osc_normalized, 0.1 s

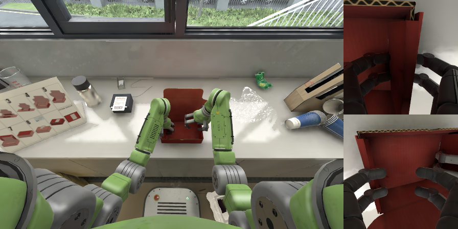R 471 -113 81, 0 32 -95, 1 95 32, 44, tips 18 -29 130, 18 31 130, -18 31 131, -18 -31 131. L 471 57 10, 1 -1 -100, -1 100 -1, 24, tips 19 17 130, 18 -23 131, -18 -23 131, -18 17 131. Base. Head 1 56. Camera 99 0 749, 56 1 -83, 2 -100 0

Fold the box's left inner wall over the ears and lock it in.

[0.000, -0.002, 0.000, 0.000, 0.000, 0.000, 0.26, 0.000, 0.000, 0.000, 0.000, 0.000, 0.000, 0.000, 0.000, 0.000, 0.000, 0.000, 0.000, 0.001, 0.004, -0.003, 0.008, -0.002, 0.000, 1.00, 0.000, -0.032, -0.022, 0.000, 0.046, -0.040, 0.000, 0.043, -0.040, 0.000, -0.046, -0.040, 0.000, 0.000, 0.000, 0.000, 0.000]
